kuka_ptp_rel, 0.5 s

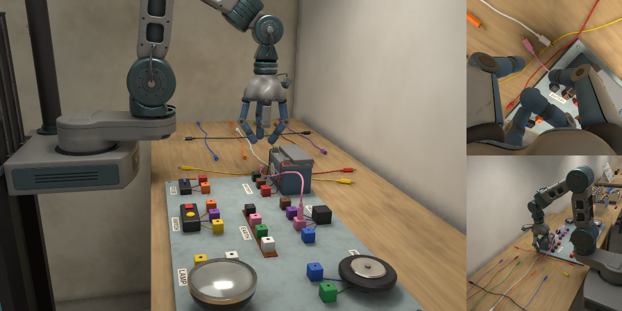R joints 8 -8 -1 129 7 53 91, 496 -48 958, -3 -7 -100, -10 -99 8, 9, tips 0 -51 157, 22 0 158, 0 -23 109, -22 0 157. Torso joints 594. Base. Camera 250 -1026 1247, 16 93 -32, 99 -17 1

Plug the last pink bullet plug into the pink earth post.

PTP_REL {A1 -4.62, A2 1.74, A3 4.18, A4 1.70, A5 1.27, A6 -5.30, A7 12.55}
GRIP(9.3)
